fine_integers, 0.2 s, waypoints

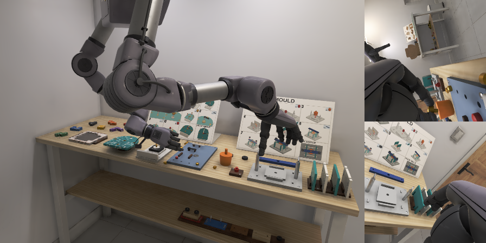R 359 -321 221, 13 3 -99, 96 26 14, 96, tips 15 -12 123, 26 105 124, 5 106 125, -16 106 122, -40 102 103. L 209 82 79, 90 3 -43, -8 99 -11, 2, tips 15 -34 125, 21 -57 126, 5 -44 67, -12 -41 59, -27 -39 54. Base. Camera -177 -902 511, 36 89 -28, 93 -37 2
35857,-32083,22102,18580,24224,1653,9600,1509,-1209,12306,2592,10543,12443,500,10634,12532,-1611,10623,12172,-3974,10208,10315,20871,8153,7918,-1546,20054,-548,195,1533,-3367,12471,2129,-5693,12577,500,-4433,6742,-1158,-4149,5925,-2735,-3858,5438,0,0,0

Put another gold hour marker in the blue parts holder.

35879,-32084,22111,18581,24227,1661,9600,1499,-1201,12307,2591,10539,12445,500,10631,12533,-1610,10615,12175,-3972,10200,10320,20819,7622,5336,-2562,20535,-1282,0,1656,-4091,12286,2029,-4893,12277,500,-4408,6699,-1158,-4149,6025,-2738,-3856,5446,1,-2,0
